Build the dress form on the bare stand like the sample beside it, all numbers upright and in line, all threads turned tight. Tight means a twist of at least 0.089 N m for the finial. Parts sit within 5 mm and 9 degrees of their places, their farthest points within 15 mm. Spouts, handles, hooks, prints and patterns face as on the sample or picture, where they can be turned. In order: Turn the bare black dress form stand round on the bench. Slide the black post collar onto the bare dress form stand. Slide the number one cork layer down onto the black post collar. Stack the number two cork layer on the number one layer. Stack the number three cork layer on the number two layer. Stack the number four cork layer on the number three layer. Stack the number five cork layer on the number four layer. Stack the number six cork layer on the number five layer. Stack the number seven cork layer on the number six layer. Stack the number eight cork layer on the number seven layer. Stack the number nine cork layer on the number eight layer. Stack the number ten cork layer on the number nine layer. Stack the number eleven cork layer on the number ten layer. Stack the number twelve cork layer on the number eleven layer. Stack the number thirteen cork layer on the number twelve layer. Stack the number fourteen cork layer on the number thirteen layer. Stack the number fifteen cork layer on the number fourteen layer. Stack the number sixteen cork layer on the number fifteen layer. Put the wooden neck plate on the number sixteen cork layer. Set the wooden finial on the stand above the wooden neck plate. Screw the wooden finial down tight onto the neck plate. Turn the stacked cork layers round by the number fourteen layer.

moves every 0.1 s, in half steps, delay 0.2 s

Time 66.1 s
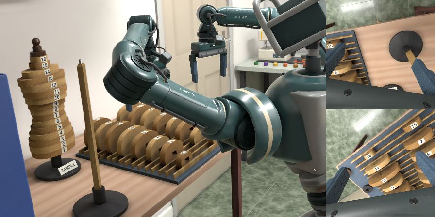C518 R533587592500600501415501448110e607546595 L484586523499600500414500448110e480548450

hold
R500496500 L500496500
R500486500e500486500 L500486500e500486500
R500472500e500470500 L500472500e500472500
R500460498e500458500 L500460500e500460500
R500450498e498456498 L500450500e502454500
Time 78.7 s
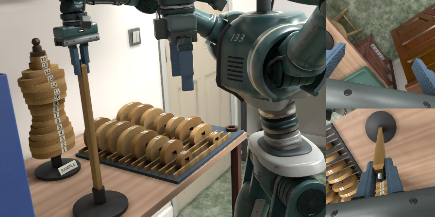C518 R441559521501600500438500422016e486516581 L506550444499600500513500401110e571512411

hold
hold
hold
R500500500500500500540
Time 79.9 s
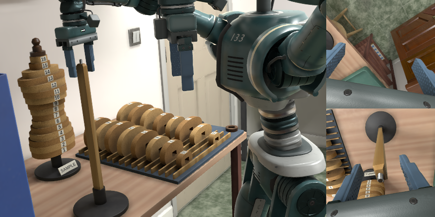C518 R441559521501600500449500414067e486517581 L506550444499600500513500401110e571512411

hold
R500494500
R500488500
R500476500
R500464500
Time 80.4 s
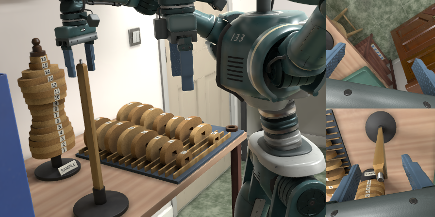C518 R441557522501600500449500414067e486516580 L506550444499600500513500401110e571512411

R498446500
R498430500
R500418500
R500416500
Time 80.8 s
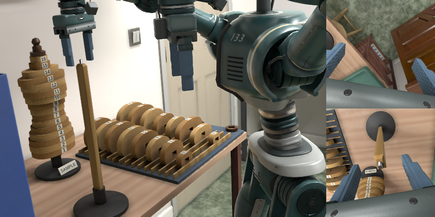C518 R441545522501600500449500414067e488514576 L506550444499600500513500401110e571512411

R500436500
R500464500
R499486504502502498500e514500466
R499488504e518498460
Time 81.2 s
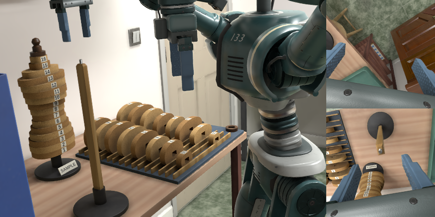C518 R441534521501600499449500414067e492512565 L506550444499600500513500401110e571512411

R500480500500500502500e518500460
R501482496e514504474
R500492500500498502500e506502487
R500498502e503500496
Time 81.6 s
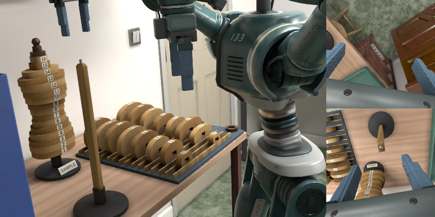C518 R441531521501600500449500414067e496512558 L506550444499600500513500401110e571512411

hold
hold
hold
R498502500500502500500
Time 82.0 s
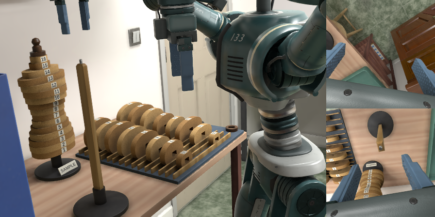C518 R441531522500600500449500414067e496512557 L506550444499600500513500401110e571512411

R496502497496502499500
R495506493492504499500
R492508489486506498500
R491510482479508495500
R489510478471510493500
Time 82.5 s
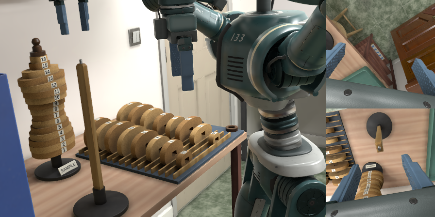C518 R440532520501600495447496415067e496512559 L506550444499600500513500401110e571512411

R488510472465514490500
R487504466459518487500
R488498458454522483500e490496535
R491490454449528478500e493490543
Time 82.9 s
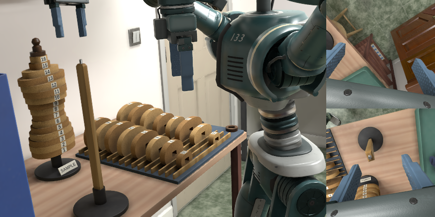C518 R438534515507595471438481424067e494510567 L506550444499600500513500401110e571512411

R493476454444534471500e495488558
R497460455437538464500e493486568
R494442459434542455500e495488572
R493428467432544447500e496492574
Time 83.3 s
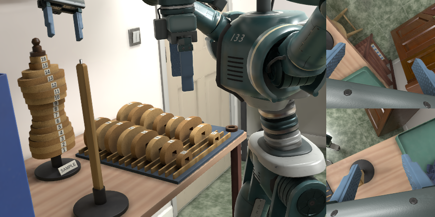C518 R437529505514574434418471450067e492508577 L506550444499600500513500401110e571512411

R489414478431548436500
R485406496431548426500
R480400513432548416500
R473406532434546406500e513502587
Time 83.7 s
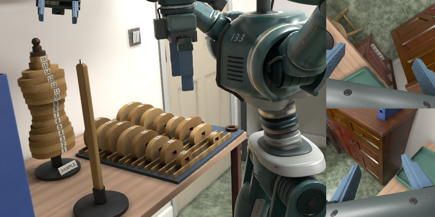C518 R435515500512535407401493485067e492507593 L506550444499600500513500401110e571512411

R470416548435542399500e517504586
R470436562438536391500e520512588
R472454573440530383500e522516589
R475466579439522377500e527516583
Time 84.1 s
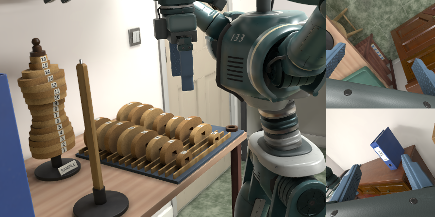C518 R430496507488489401419558504067e495508612 L506550444499600500513500401110e571513411

R481476582438514379500e531514574
R487490579440508381500e532514564
R492508574445504386500e535512558
R497528568448502393500e536510552
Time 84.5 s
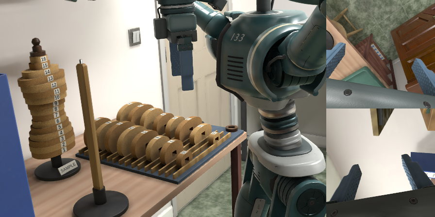C518 R425489523457475413492597476067e501511628 L506550444499600500513500401110e571512411

R504542561452502397500e537508546
R514552553455500400500e536508540
R528556543457498402500e534510540
R541560533458496404500e534514540
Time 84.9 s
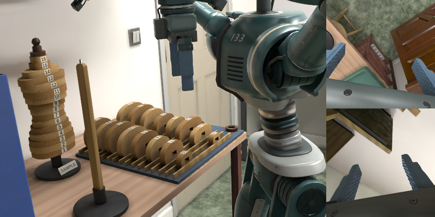C518 R425496537440487421557562446067e508513638 L506550444499600500513500401110e571512411

R549560524462496407500e531516535
R556556515465494413500e530516531
R561550510466492418500e528516529
R562550508469492424500e526516526
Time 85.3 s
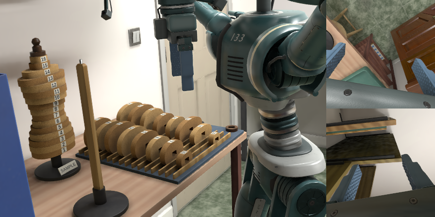C518 R433508544440508420580496440067e515516645 L506550444499600500513500401110e571512411

R558548507475492429500e523516524
R554546506480494436500e519514519
R548540506483494443500e518510515
R544534505485496451500e516508513
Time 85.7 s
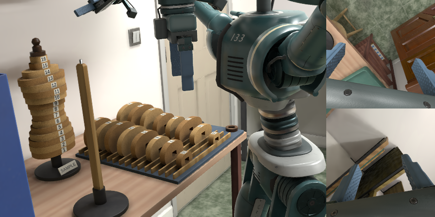C518 R447519546454522414563440451067e520519651 L506550444499600500513500401110e571512411

R538526504487496457500e515508510
R532520503490496464500e511508510
R526516502491496470500e507508507
R520510501493498479500
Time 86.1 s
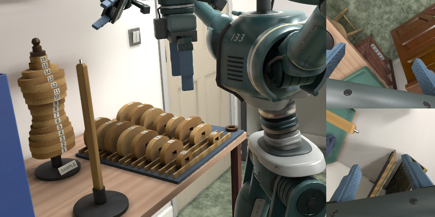C518 R454525547464527411544420458067e523521653 L506550444499600500513500401110e571512411

R512506500496498489500
R506502499499498496500
hold
hold
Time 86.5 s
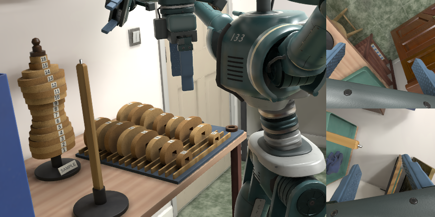C518 R458527547469527409533413463067e524522654 L506550444499600500513500401110e571512411

R499506504498502498500
R502516512497504495500
R504532527491506491500e512544524
R506546541488510486500e517572535
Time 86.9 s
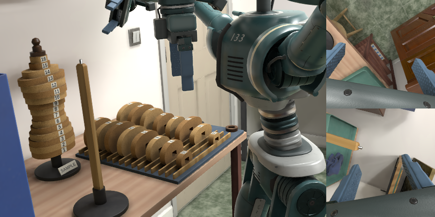C518 R458528548469527409532413463067e524523655 L506550444499600500513500401110e571512411

R507564556483514479500e530594541
R510576566479516476500e548602540
R511586571478516474500
R511586573478516472500
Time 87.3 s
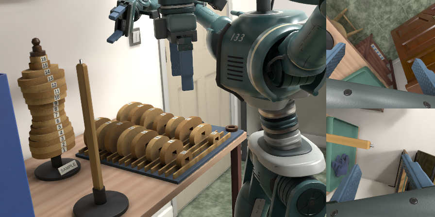C518 R459538557464522409518406470067e531541663 L506550444499600500513500401110e571512411

R511588573478518472500
R510590575476518472500
R510590575476518472500
R512588575478516472500e582586483
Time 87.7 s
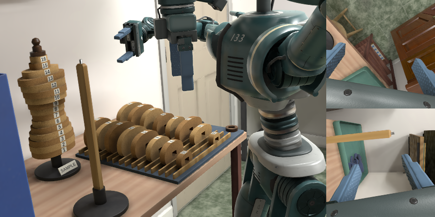C518 R461559575456514411494401487067e546565666 L506550444499600500513500401110e571512411

R516586577480516471500e583572477
R519582582483518469500e581558472
R525574585485518467500e579536474
R531570588487518468500
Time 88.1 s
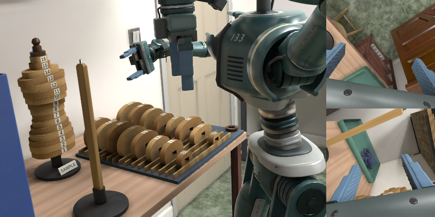C518 R463574589449511415475403502067e563580662 L506550444499600500513500401110e571512411

R538566591489516466500
R542562594490516464500
R542560594491516464500
R542560594491516464500
